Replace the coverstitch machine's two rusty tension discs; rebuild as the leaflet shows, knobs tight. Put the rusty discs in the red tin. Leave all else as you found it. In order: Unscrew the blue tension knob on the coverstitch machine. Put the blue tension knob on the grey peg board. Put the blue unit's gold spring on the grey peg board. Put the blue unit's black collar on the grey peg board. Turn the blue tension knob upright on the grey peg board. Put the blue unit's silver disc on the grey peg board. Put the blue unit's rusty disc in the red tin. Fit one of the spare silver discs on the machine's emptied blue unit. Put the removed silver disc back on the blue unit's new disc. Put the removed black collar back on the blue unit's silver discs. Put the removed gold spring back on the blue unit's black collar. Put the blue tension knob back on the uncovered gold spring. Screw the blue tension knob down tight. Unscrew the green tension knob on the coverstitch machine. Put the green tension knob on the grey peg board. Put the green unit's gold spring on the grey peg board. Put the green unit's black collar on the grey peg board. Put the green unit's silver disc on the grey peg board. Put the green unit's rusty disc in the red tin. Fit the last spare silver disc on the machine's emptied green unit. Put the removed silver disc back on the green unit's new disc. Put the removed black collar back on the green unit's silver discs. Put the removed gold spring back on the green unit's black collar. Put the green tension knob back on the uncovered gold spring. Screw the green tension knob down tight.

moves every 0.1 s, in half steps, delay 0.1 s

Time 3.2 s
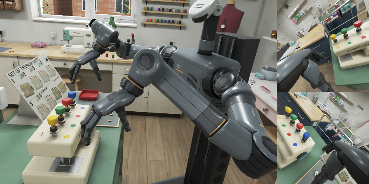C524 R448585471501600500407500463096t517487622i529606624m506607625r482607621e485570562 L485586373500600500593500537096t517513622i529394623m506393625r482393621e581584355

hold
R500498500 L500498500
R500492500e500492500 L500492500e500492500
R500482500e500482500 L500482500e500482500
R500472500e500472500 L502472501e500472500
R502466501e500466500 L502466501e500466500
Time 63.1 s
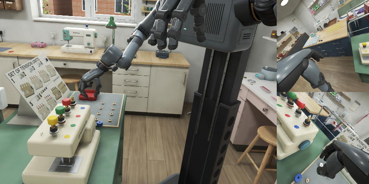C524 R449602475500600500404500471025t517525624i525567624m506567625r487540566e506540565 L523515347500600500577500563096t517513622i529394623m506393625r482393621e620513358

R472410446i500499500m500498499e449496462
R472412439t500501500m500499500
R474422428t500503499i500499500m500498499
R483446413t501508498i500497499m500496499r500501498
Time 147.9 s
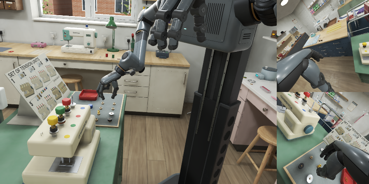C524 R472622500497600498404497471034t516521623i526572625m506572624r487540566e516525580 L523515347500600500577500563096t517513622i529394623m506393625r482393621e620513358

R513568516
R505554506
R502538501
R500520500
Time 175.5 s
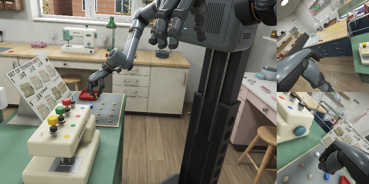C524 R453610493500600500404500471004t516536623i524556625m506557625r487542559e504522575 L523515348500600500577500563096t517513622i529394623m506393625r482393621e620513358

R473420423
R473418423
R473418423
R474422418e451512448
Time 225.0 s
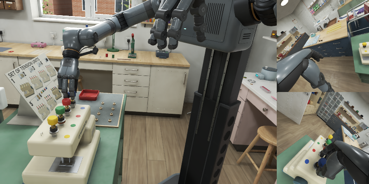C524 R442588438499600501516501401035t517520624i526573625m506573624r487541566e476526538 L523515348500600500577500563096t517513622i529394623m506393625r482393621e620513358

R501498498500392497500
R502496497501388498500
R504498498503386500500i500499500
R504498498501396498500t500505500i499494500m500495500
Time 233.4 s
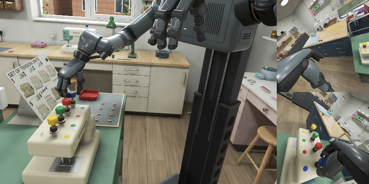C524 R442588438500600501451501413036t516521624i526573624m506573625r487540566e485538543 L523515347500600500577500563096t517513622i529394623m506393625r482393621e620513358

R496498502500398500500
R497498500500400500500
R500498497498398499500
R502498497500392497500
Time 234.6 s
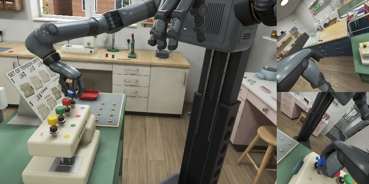C524 R442588438500600499600500495025t517524624i525567625m506565625r487540567e472524502 L523515347500600500577500563096t517513622i529394623m506393625r482393621e620513358

Ri500495500m500499500
R500498500500508500500i499493499m500500499
R500500500500538500500
R500500500500570500500t501508498i500496499m500494498r500500499
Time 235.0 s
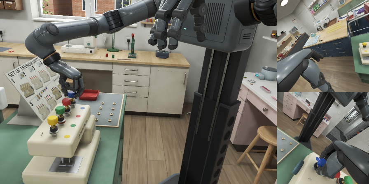C524 R442588438500600500599500483024t517522624i525563625m506564625r487540567e472525506 L523515347500600500577500563096t517513622i529394623m506393625r482393621e620513358

R496500502500594500500t501513497i500495498m500493498r500500497
R496500502498606499500t501517496i499493497m500492497e512516608
R498498503498610499500t502517496i499491497m500492497r500500497
R498498503498612499500m500491497r500500497
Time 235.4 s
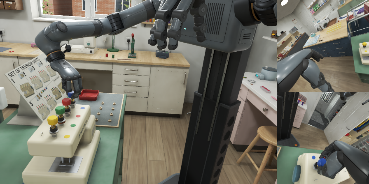C524 R442588438500600500569500428021t516525623i525563625m506563625r487540564e474529527 L523515347500600500577500563096t517513622i529394623m506393625r482393621e620513358

R497498505500610500500i499490497r500500497 L499500502
R498498506499608502500r500500497e539522573
R499498504497604500500e547542552
R499498504497604500500m500490496r500501497
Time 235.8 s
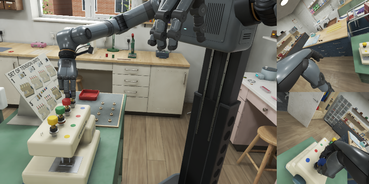C524 R442588438500600501496501400021t517526623i525564625m506564625r487540560e482534542 L523515347500600500577500563096t517513622i529394623m506393625r482393621e620513358

R499498504500604500500
R501498506500610500500
R501500506500612500500r500501499
R502500504502612501500
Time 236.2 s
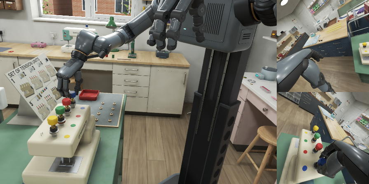C524 R442588438501600499427501432021t517526623i525564625m506563625r487541558e491548538 L522515347501600500577500563096t517513622i529394623m506393625r482393621e620513358

R502500504502614501500
R502500504502612501500t500512497i499490497m500491497r500501499
R502500504503602500500t500505499i500496499m500496499
R503500502503586500500t499500500i500501500m500501500r500499500 L504498501
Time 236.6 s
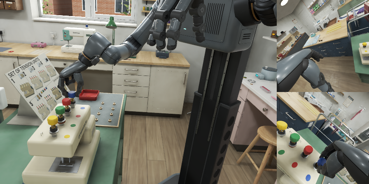C524 R441588438500600499401501515021t517525624i525564625m506563625r486543557e498557519 L523515347501600500578500563096t517513622i529394623m506393625r482393621e619513358

R506500502503554500500t500499500m500502500r500499501
Rt500499500i500502500m500502500
R502500504500478500500t500498500i500502500m500502500
R500500503500440500500t500496500i500504500m500504500e486490566
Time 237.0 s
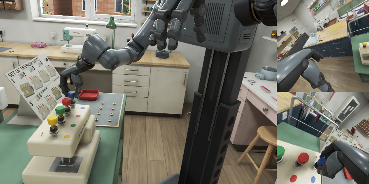C524 R442588438500600499407500536025t517524624i525567625m506566625r487542557e499558513 L523515347500600500578500563096t517513622i529394623m506393625r482393621e620513358

R502500501500412500500t500495500i501508499m500508499r500499504
R500498500500396500500t500497500i501505500m500506500r500499505
R500498500500388500500t500499500m500503500r500499506e475456599
R500498500500388500500t500501500r500500505
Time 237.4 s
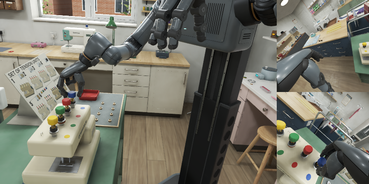C524 R442588438501600500404501471036t517520624i526573625m506573625r487540562e494552533 L523515348500600500578500563096t517513622i529394623m506393625r482393621e620513358

R500498500499388502500i500499500r500500504
R500498500497388500500
R499496502498392499500
R496498502498398499500
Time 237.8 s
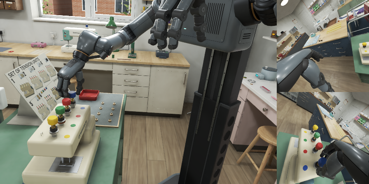C524 R443589438500600501466501406035t517521624i526573625m506573625r487540566e485537543 L523515348500600500578500563096t517513622i529394623m506393625r482393621e620513358

R496498499498400499500
R498498499498400499500
R498496499498396499500
R501496498500392500500
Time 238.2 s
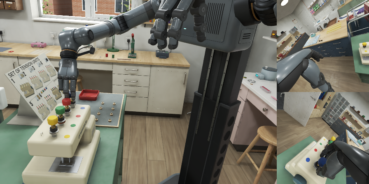C524 R442589439499600500530500404035t517521624i526573625m506573625r487540566e476529534 L523515347500600500577500563096t517513622i529394623m506393625r482393621e620513358

R502498497501388498500
R502498497501388498500
R502498497501392498500t500505500i499493500m500494500
R503498500503406500500
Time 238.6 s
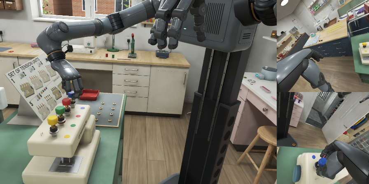C524 R442588439500600499590500456035t517521624i526572625m506572625r487540566e472526512 L523515347500600500577500563096t517513622i529394623m506393625r482393621e620513358

R503496500502432501500t500505500i499493500m500494500
R502496501502466501500t500499500i499493500m500494500
Ri499493500m500494500
R500498500501498498500i500497499m500494499
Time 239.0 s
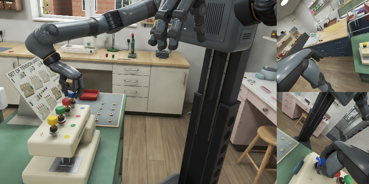C524 R442588439500600499600500494024t518524624i525564626m506565625r487540566e472524503 L523515347500600500577500563096t517513622i529394623m506393625r482393621e620513358

Rt500507499i500496499m500498499
R498500499t500514497i500494498m500497498r500500498
R498500499500516500500t501517496i499492497m500495497r500500497
R500500500500548500500m500494497
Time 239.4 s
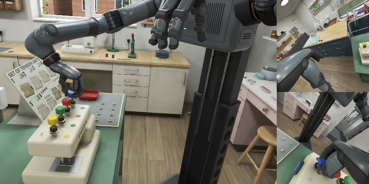C524 R442588439501600500600499493021t518525624i525563625m506564625r487540565e472525503 L523515347500600500577500563096t517513622i529394623m506393625r482393621e620513358

R500498500499578502500t501515496i499491497m500493497r500500497
R500498500499598502500t501515496r500500497
R498498499498608499500e514516612
R497498500498612499500r500500497
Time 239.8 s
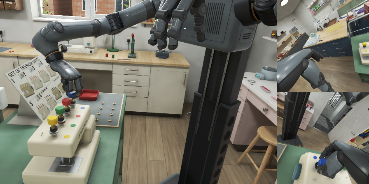C524 R442589439500600500579500438020t517526623i525563625m506564625r487540561e474529523 L523515347500600500578500563096t517513622i529394623m506393625r482393621e620513358

R496498502500610500500
R496498502500608500500
R496498502497606500500i499490497m500492497r500501498e543532564
R497498505497604500500 L496500502
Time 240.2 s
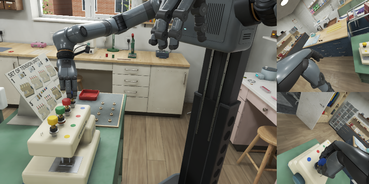C524 R442589438501600501510501401021t517526623i525563625m506564625r487541559e480532540 L523515347500600500577500563096t517513622i529394623m506393625r482393621e620513358

R497498505499604502500e551558521
R498498503499606502500t502514497r500501499
R498498506500610503500
R498498506502612501500
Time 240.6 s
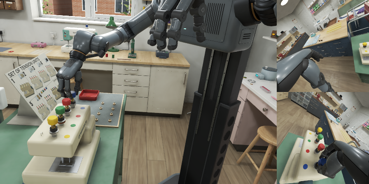C524 R442589438501600499430500429020t518527623i525564625m506564625r487542557e491546540 L523515347500600500577500563096t517513622i529394623m506393625r482393621e620513358

R498500506502612501500
R498500506502612501500
R500500507503610500500t500510498i499492498m500494498e519534399
R501500506503596500500t500503499i500498499m500499499
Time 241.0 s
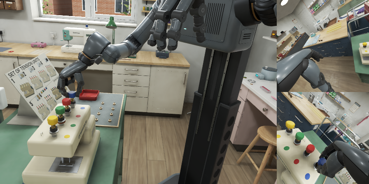C524 R441588438501600498400501503021t518526624i525564625m506564625r487542557e497557522 L523515347500600500577500563096t517513622i529394623m506393625r482393621e620513358

R501500506503576500500t499500500i500501500m500501500
R503500507503544500500t500499500i500502500m500502500
R504500505503508500500t500499500i500502500m500503500
R502500501502464501500t500498500i500502500m500503500 L502498504
